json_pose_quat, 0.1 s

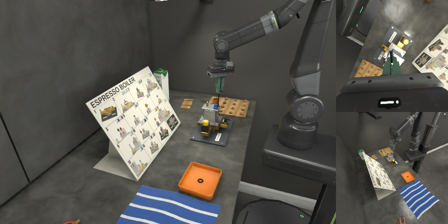R 407 27 246, 1 -1 -100, 70 71 0, 4. Base. Camera 86 998 664, 47 -75 -46, -86 -51 -4
{"arm": {"position": [0.407, 0.027, 0.246], "rotation": [0.006, 0.378, 0.926, -0.001], "gripper": 0.004}, "base": [0.000, 0.000, 0.000]}

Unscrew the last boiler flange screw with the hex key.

{"arm": {"position": [0.422, 0.010, 0.265], "rotation": [0.002, 0.592, 0.806, -0.002], "gripper": 0.000}}
